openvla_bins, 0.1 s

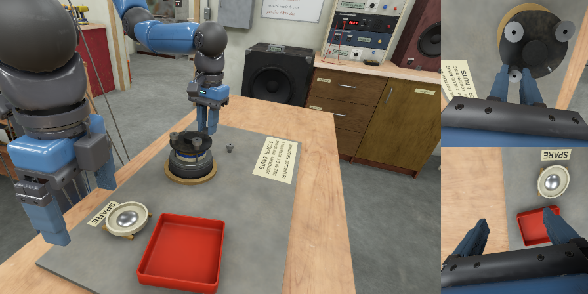R -192 82 337, -7 85 52, 18 -50 85, 94. L -37 -53 655, -7 85 52, -85 -32 41, 23. Base. Camera 1287, 7 -85 -52

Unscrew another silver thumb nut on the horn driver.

128 128 128 128 128 128 255 128 128 128 129 127 128 103 128 128 128
